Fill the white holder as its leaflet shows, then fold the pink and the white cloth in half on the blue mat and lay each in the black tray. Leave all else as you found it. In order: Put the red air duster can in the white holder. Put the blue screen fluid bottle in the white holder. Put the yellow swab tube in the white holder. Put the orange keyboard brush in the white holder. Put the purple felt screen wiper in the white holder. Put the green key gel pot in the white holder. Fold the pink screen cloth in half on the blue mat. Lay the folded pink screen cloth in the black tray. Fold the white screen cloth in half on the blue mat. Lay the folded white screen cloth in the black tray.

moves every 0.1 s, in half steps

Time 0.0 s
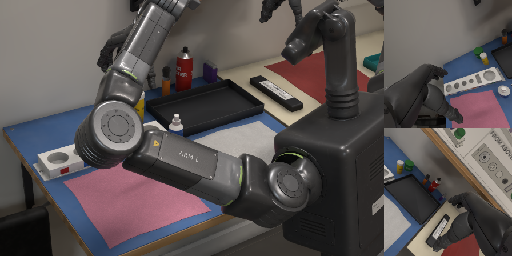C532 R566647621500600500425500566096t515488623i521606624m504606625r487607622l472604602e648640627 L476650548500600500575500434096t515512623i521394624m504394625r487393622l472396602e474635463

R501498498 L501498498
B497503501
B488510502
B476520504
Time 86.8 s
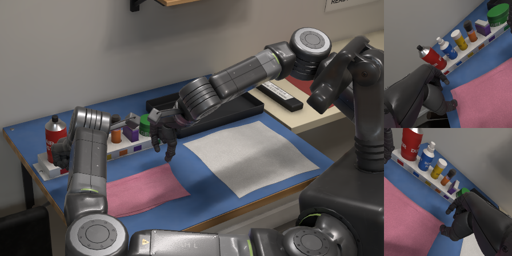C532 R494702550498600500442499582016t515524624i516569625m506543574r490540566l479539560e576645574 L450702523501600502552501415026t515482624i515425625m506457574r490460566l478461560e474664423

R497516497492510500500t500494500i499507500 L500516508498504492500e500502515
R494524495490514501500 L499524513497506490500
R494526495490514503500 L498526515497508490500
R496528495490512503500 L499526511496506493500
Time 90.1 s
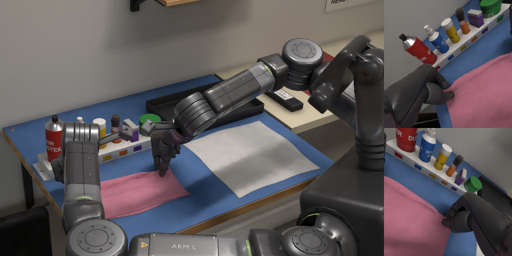C532 R493712546496599491452506588000t515540625i516556627m506543574r490540566l479539560e572651573 L451712523510599498547494412000t515461626i516446626m506457574r490460566l478461560e474668425

Rt499506500i501491498 Lt500493498i501507498
Ri501495499 Lt501487495i502513495m500500497r500500497l501499498
Rt501507497i502490497m500500499r500500499l500500499 Lt501482493i503520493
Rt501516494i503482493m500500497r500500497l500500497 Lt502479492i504521492m500500497r500500497l501500497
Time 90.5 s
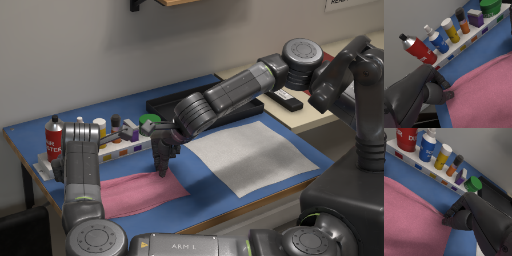C532 R493712545496599491452506588000t515540626i517554626m506543574r490540566l478539559e572652573 L451712522510599498547494412000t515461625i517447626m506457571r490460564l479460558e474668425

R502498501t502523491i504476490l501500497e499494498 L502496501m500500497r500500497l500500498
Rm500500497r500500497 Lm500500497r500500497l500500498
R504484499m500500497r500500497l501501497 L503482497m500500497r500500497l500500498
R505462496502500501500m500500497r500500497 L507462494502500501500m500500497r500500497l501499498
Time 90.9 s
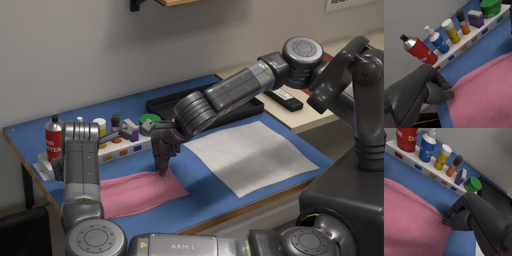C532 R493711545496599491452506588000t515541626i516554626m506543570r490540562l479540556e572650573 L451710522510599498547494412000t515462626i516448626m506457567r490460560l479460555e474668425

R509440489507500504500m500500497r500500497l500500498 L509440489506500505500m500500497l500499498e503476482
R513428480512502507500m500500497r500500497l500500498 L513426482510500507500m500500497r500499498l500499498e504474470
R516428475512502507500m500500497l500500498 L514426477513500509500r500499498l500500498e505476461
R514440477512502505500m500500497r500501498l500501498 L515440479512498507500m500499498l500499498
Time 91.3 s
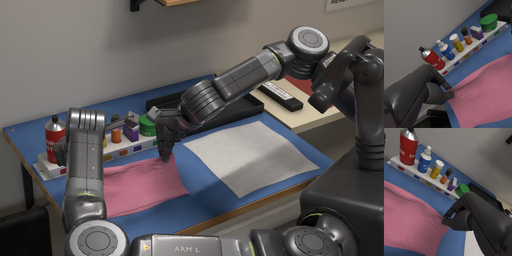C532 R496697542492600498453498588000t515541626i516554626m506543566r490540558l479540553e573643570 L453697519505600505547502412000t515462626i516448626m507456564r490459557l479459552e474663419

R509458487509500504500r500501498l500501498 L511458487509500504500r499499499
R505480496m500501498 L507480496504500501500m500499499
Rr499501499l500501499 Lr500499499
R502498501m500501499 L502498501r500498499
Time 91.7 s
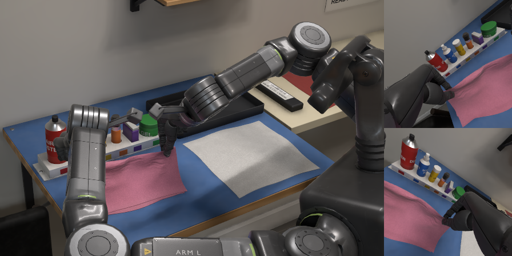C532 R496694541491600501453495588000t515541626i516554626m506544563r490541557l478541551e573640569 L454694518504600508548505412000t515462626i516448626m506455563r490458556l478458551e475662416

Rm500501499r499501499
Rr500502499
hold
R504484499502500501500 L504484499502498501500
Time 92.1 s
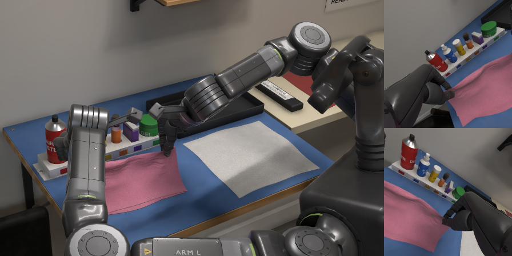C532 R496694541491600501453495588000t515541626i516554626m506545563r490543556l478542551e573640569 L454693518505600509548505412000t515462626i516448626m506455563r490457556l478458551e475662416

R504460499506496505500 L509460493506494505500
R505432496510492507500 L513432486510492507500
R505414496515492510500e520454490 L515412481515488510500
R505414496515492510500e516454485 L513414482515488510500
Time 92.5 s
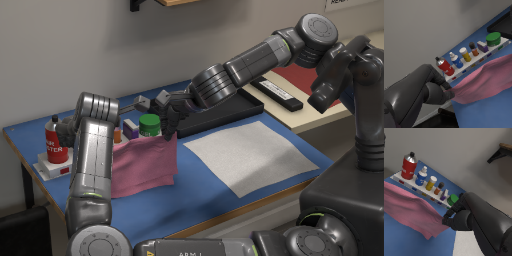C532 R496680541486599509450485585000t515541626i516554626m506545563r490543556l478542551e575634568 L455680515498599517553515416000t515462626i516448626m506455563r490457556l478458551e476659412

R503428497513492509500e515462487 L512426484513490509500
R504454501508494506500 L508452491507494504500
R502478501505498503500
R502492501
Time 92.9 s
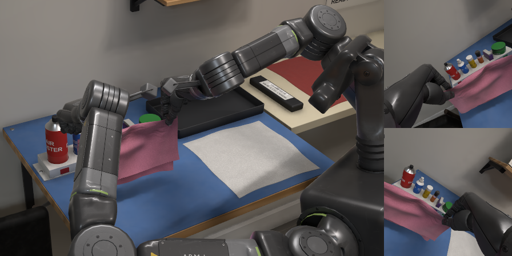C532 R496673540482598513448479583000t515541626i516554626m506545563r490543556l478542551e578628566 L456672514495598521555520419000t515462626i516448626m506455563r490457556l478458551e477656409

L502498499
L504496499
hold
hold
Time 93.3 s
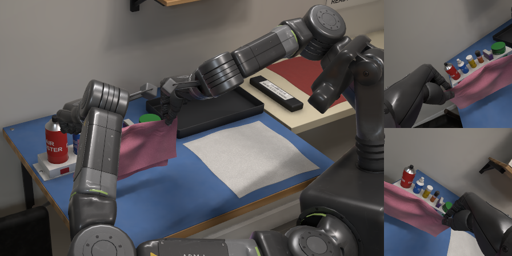C532 R496672540482597514448479583000t515541626i516554626m506545563r490543556l478542551e578628566 L456672514495598521555520419000t515462626i516448626m506455563r490457556l478458551e477656409

B500500496
B498501483
B496502464
L504498501501500502500 B495503448
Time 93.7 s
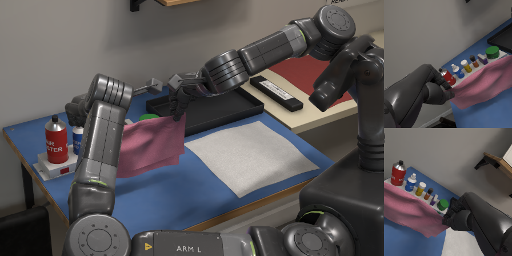C532 R503673547484598515454479586000t515541626i516554626m506545563r490543556l478542551e584628566 L461672523497598521549520415000t515462626i516448626m506455563r490457556l478458551e475656415

B494504439
B494505435
B494504440
B495503450
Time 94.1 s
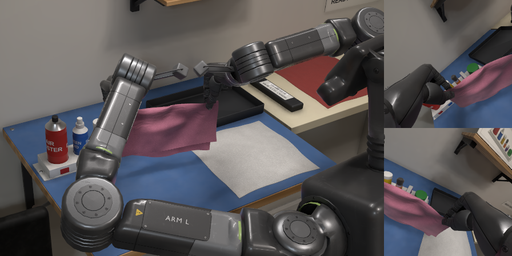C532 R522672561486598517470479593000t515541626i516554626m506545563r490543556l478542551e605628566 L476672546500598522533521408000t515462626i516448626m506455563r490457556l478458551e470656437

B497502466
B499501485
hold
hold
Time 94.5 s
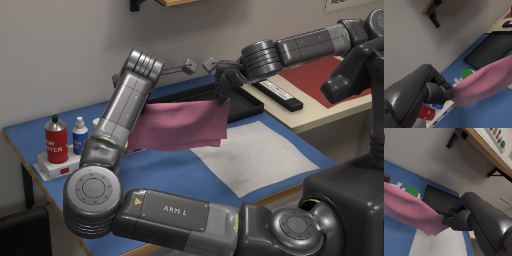C532 R526673564487598518474479594000t515541626i516554626m506545563r490543556l478542551e612628565 L480672551501598522529521407000t515462626i516448626m506455563r490457556l478458551e469656445

hold
hold
hold
hold
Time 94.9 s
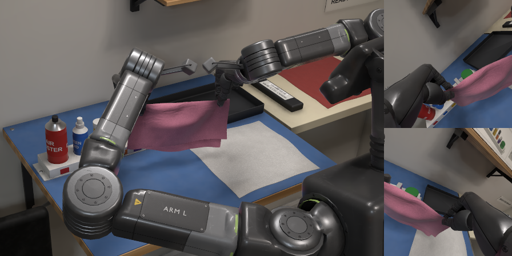C532 R526672564487598518474479594000t515541626i516554626m506545563r490543556l478542551e612628565 L480672551501598522529521407000t515462626i516448626m506455563r490457556l478458551e469656445

R502498499 L502498499
hold
hold
hold
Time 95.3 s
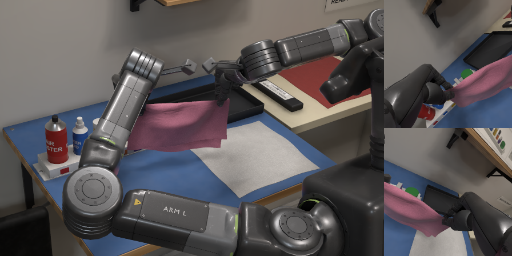C532 R526672564487598518474479594000t515541626i516554626m506545563r490543556l478542551e612628565 L480672551501598522529521407000t515462626i516448626m506455563r490457556l478458551e469656445

hold
hold
hold
hold
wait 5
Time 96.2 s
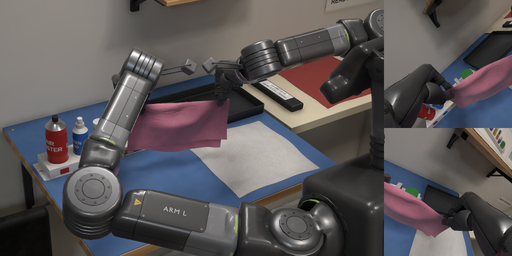C532 R526673564487598518474479594000t515541626i516554626m506545563r490543556l478542551e612628565 L480672551501598522529521407000t515462626i516448626m506455563r490457556l478458551e469656445

R506502507498492501500 L513500494498492499500
R509506516496482499500 L521504488496482499500
R514510527495472497500 L535508484495472497500
R520510534496466499500 L544510485495468497500
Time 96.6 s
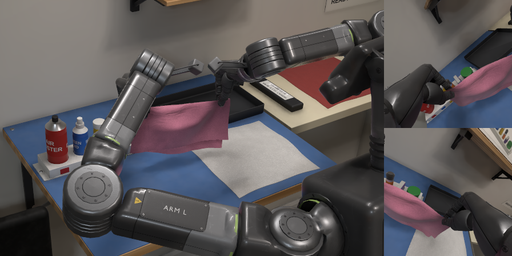C532 R527674567486598515464481591000t515541626i516554626m506545563r490543556l478542551e616631568 L483674549500598520539518410000t515462626i516448626m506455563r490457556l478458551e470655445

R530506546498468501500 L554508499500468500500
R543502556503474503500 L561502518506474505500
R560494570511484509500e593520527 L571494544511482509500
R571490580518492513500 L576488568516490512500
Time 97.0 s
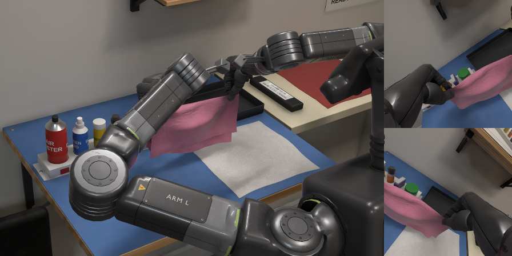C532 R534675578482597514449479583000t515541626i516554626m506545563r490543556l478542551e632636575 L494675552494597522554522419000t515462626i516448626m506455563r490457556l478458551e471652454

R574486585518500513500 L578486582518496513500e529480594
R572490585518502512500 L572490585518498512500e535484594
R566492585515502510500 L566492585515498510500e541486592
R559494583513500509500 L559494583513498509500e544492587
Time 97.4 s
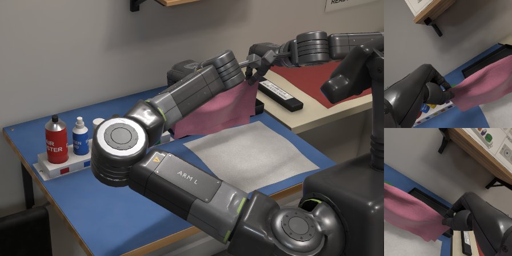C532 R548673595474593526451464579000t515541626i516554626m506545563r490543556l478542551e651641578 L508673569486593533554535424000t515462626i516448626m506455563r490457556l478458551e478648473

R550498581510502507500 L550496581512500507500e544500579
R539500578510502505500 L537502577510500505500e541508569
R514504571510502505500 L514506571510500505500e531510551
R491508563510500507500 L493510562510498507500
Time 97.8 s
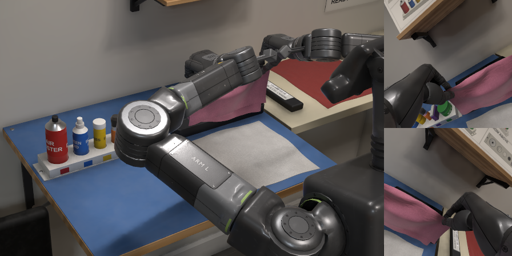C532 R556673612470590532453457577000t515541626i516554626m506545563r490543556l478542551e661646578 L516673585482590539553542426000t515462626i516448626m506455563r490457556l478458551e486649487

R476514553510500507500 L475512551512498507500
R472518541510500505500 L472518541510500505500
R477526529507502504500e479516508 L477526529507500504500
R483536521e483516507 L485536521
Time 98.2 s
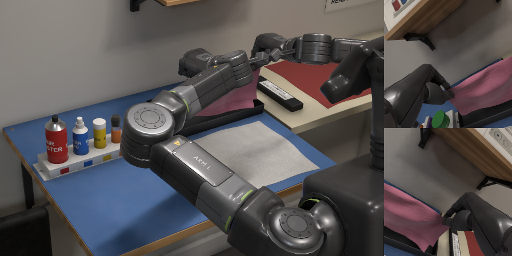C532 R551677621467587537455451575000t515541626i516554626m506545563r490543556l478542551e658650579 L511677595478587544551549429000t515462626i516448626m506455563r490457556l478458551e488653490

R486544517e483518507 L488544518
R485548519 L485550519
R481548526 L479548527502500499500
R476546532 L474548532
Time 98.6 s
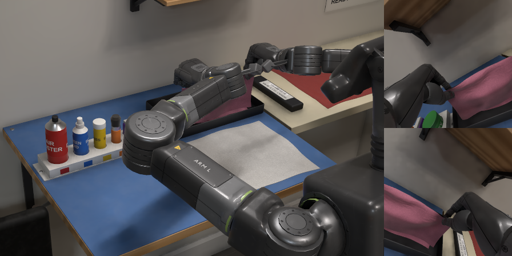C532 R548687626467586538456450575000t515541626i516554626m506545563r490543556l478542551e654654581 L508687600478587545551549430000t515462626i516448626m506455563r490457556l478458551e489659492

R473546537 L473546537e511526518
R472546539 L473546537
R474546539 L473544537
R473542537e459522503 L473546537
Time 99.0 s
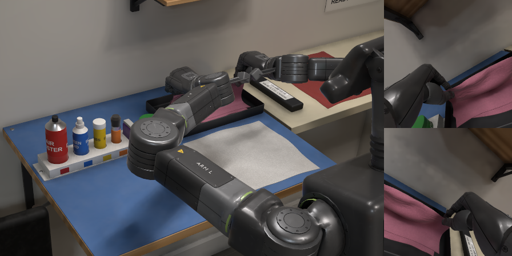C532 R543697634467587538455451575000t515541626i516554626m506545563r490543556l478542551e648660582 L502696607478587545551549430000t515462626i516448626m506455563r490457556l478458551e491664496

R473544537 L474544539
R473544537 L473544537
R475542534 L475542534
R479534529 L479536529
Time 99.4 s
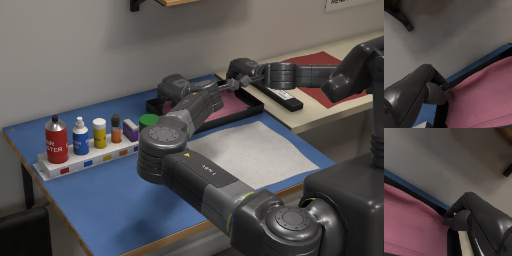C532 R537706642467587538455451575000t515541626i516554626m506545563r490543556l478542551e640665583 L497706615478587545551549430000t515462626i516448626m506455563r490457556l478458551e496670500

R486518517 L486518517
L495504504
hold
hold
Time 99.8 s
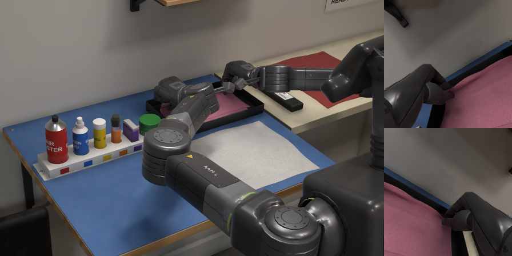C532 R536709644467586538456450574000t515541626i516554626m506545563r490543556l478542551e637667583 L496708618478586545551550430000t515462626i516448626m506455563r490457556l478458551e497672502

hold
hold
hold
R498496494 L498498494
hold
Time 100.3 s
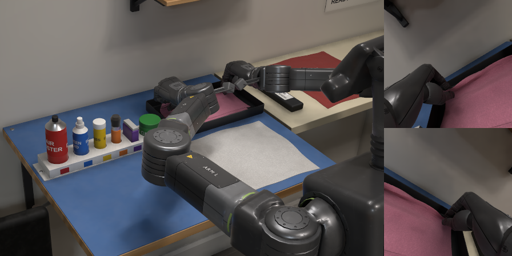C532 R536709644467586538456450575000t515541626i516554626m506545563r490543556l478542551e637667583 L495709618478586545551550430000t515462626i516448626m506455563r490457556l478458551e497672502

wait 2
Rt502522492 L499496498
R501494498t501513496i502486495m500499503r500499502l500499501 L501494496t501487495i502510496m500500502r500501502l500501501
R503490495t500495499i500504499m500498507r500499504l500499503 L500490494t500504498i499493500m500501507r500501504l501503503
R504484493t500483499i499519500m500499507r500497507l501497506 L502486491t500515499i499481500m500501507r500502508l501502507
